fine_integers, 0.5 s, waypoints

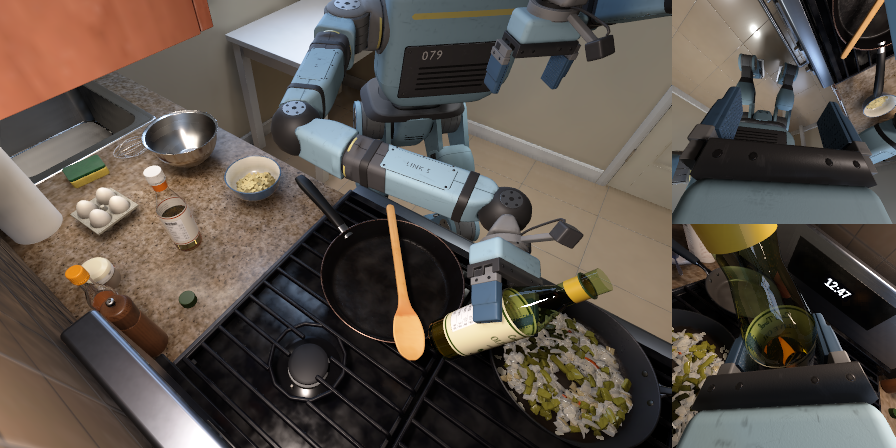R 857 -196 232, 92 -33 -21, -18 -82 54, 62. L 508 -61 379, 0 0 -100, 0 -100 0, 94. Camera 1026 -452 684, -63 9 -77, 14 99 0
85710,-19591,23250,20630,2482,15044,6210,50794,-6067,37853,-31415,-15,4,9400

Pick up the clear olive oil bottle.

85705,-19705,21971,18661,4766,13060,5212,50761,-6056,37870,-31416,-14,-1,9400
